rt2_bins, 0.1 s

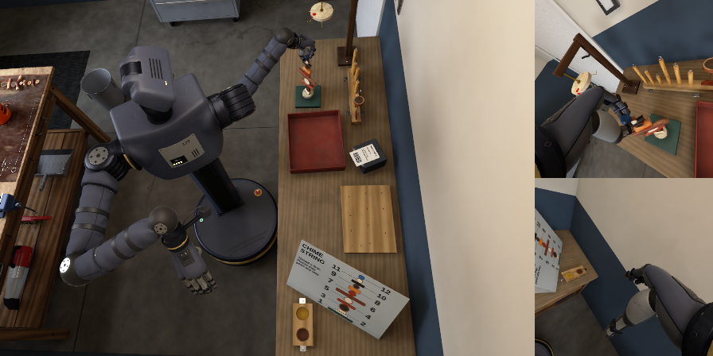R 496 -75 1363, 0 0 -100, 100 0 0, 96, tips 15 -12 123, 21 106 124, 4 106 125, -13 107 122, -28 104 102. L -227 630 1094, 0 -1 -100, 30 -95 1, 14, tips 16 -32 124, 23 -62 125, 6 -62 124, -10 -41 58, -21 -39 53. Camera 783 125 2424, -39 7 -92, 43 90 -12

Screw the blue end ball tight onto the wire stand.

0 128 128 128 128 128 128 0 128 128 128 128 128 128 128 128 128 128 128 128 128 128 128 128 128 128 128 129 89 254 128 128 128 128 128 128 128 128 128 128 128 128 128 128 128
